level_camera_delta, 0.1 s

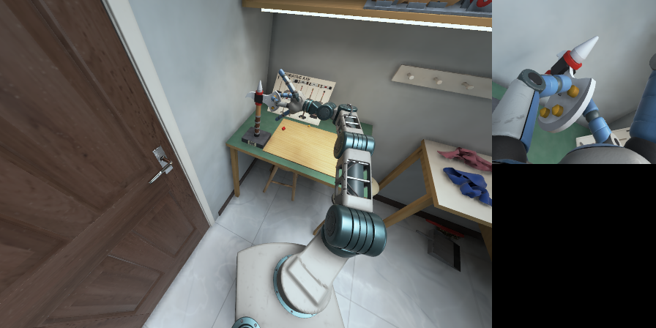R 158 432 815, -77 9 63, 63 0 77, 19, tips 0 -18 158, 123 0 139, 0 20 158, -124 0 138. Base. Camera 768, 0 77 64, 100 0 0

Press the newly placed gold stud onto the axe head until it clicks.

R500500500500500500482t500521486i493500506m500468478r507500506 B500500500
